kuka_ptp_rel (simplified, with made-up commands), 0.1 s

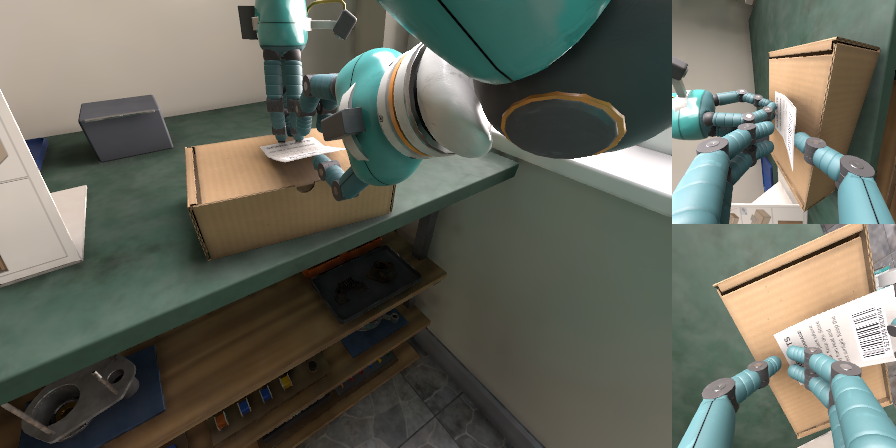R joints 84 42 -64 68 85 -90 -114, 563 -163 890, -6 4 -100, -91 40 7, 6, tips 0 -12 145, 12 11 147, -12 11 147. L joints 114 -5 -108 89 44 -91 131, 453 -157 910, 88 5 -47, -47 4 -88, 20, tips 0 19 145, 12 -19 146, -12 -18 146. Torso joints 471. Base. Head -27 38. Camera 183 -39 1034, 70 -36 -61, -45 -89 0

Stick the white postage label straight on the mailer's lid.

R: GRIP(23.8)
L: PTP_REL {A1 -0.02, A2 -0.01, A3 0.01, A4 -0.11, A5 -0.01, A6 0.06, A7 -0.07}
L: GRIP(21.6)
